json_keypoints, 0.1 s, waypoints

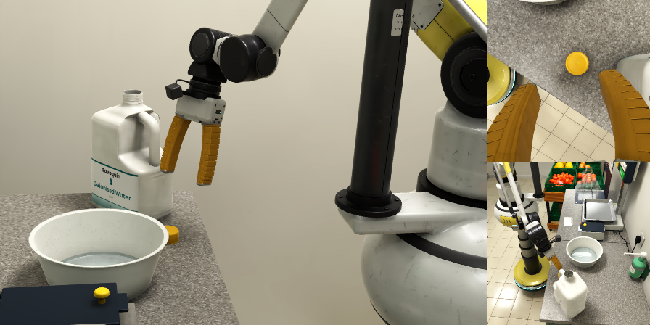R 489 372 135, -15 21 -97, 71 70 4, 72. Camera -914 561 671, 92 -20 -33, -20 -98 5
{"arm": {"points": [506.7, 346.7, 251.0, 455.7, 339.6, 133.2, 521.4, 404.3, 137.0]}}

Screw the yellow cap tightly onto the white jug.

{"arm": {"points": [486.6, 382.6, 217.9, 451.0, 353.7, 97.8, 511.5, 423.0, 98.5]}}
